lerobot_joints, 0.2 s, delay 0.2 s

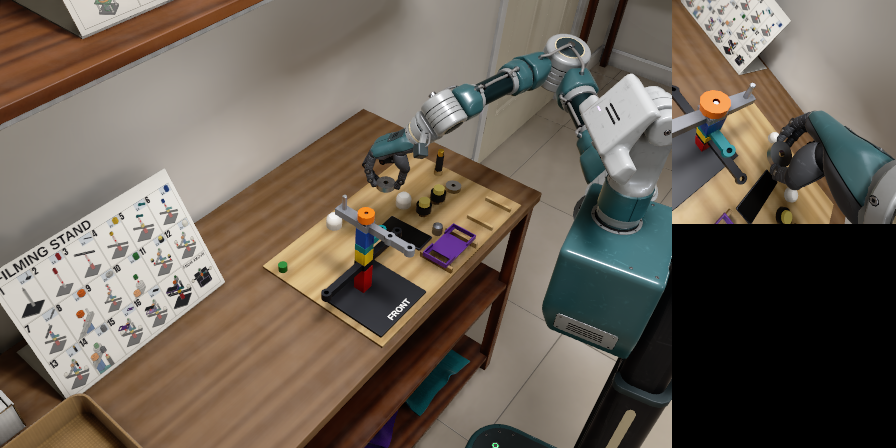R joints 113 52 -104 120 72 -68 63, 519 -111 235, -1 -1 -100, 98 17 -1, 34, tips 16 23 124, 24 71 125, 6 72 125, -10 43 56, -22 42 51. Torso joints 661. Base. Camera 53 933 1179, 36 -63 -69, -87 -50 1
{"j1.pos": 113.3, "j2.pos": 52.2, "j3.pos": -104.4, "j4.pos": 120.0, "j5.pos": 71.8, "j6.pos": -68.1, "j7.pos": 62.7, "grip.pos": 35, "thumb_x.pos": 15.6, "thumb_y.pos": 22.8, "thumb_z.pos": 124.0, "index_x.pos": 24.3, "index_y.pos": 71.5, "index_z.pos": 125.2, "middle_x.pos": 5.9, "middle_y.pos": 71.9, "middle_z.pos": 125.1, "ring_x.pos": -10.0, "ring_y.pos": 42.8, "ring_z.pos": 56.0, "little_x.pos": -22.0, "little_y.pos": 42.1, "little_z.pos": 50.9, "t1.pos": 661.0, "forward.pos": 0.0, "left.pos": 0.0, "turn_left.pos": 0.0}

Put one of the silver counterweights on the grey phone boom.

{"j1.pos": 113.2, "j2.pos": 38.6, "j3.pos": -98.1, "j4.pos": 104.4, "j5.pos": 86.5, "j6.pos": -61.8, "j7.pos": 38.5, "grip.pos": 20, "thumb_x.pos": 16.8, "thumb_y.pos": 43.3, "thumb_z.pos": 118.8, "index_x.pos": 22.7, "index_y.pos": 60.8, "index_z.pos": 122.9, "middle_x.pos": 5.9, "middle_y.pos": 60.8, "middle_z.pos": 121.8, "ring_x.pos": -10.1, "ring_y.pos": 43.0, "ring_z.pos": 55.9, "little_x.pos": -21.6, "little_y.pos": 42.1, "little_z.pos": 50.8, "t1.pos": 660.7, "forward.pos": -0.1, "left.pos": 0.0, "turn_left.pos": 0.0}
